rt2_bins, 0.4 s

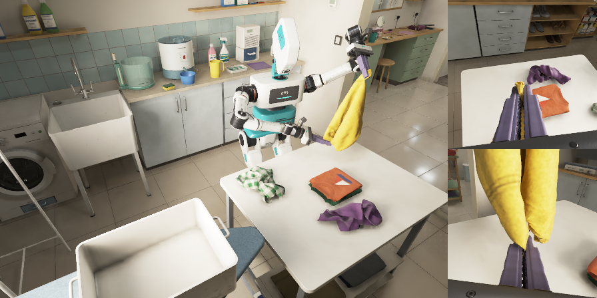R 483 130 104, 46 84 -28, 87 -49 -3, 3. L 506 233 496, 77 -16 -61, -1 -97 24, 5. Base. Camera 1493 -814 952, -78 24 -57, 31 95 -3

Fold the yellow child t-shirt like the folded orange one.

0 132 102 151 128 117 150 255 123 146 126 102 141 155 255 128 128 128
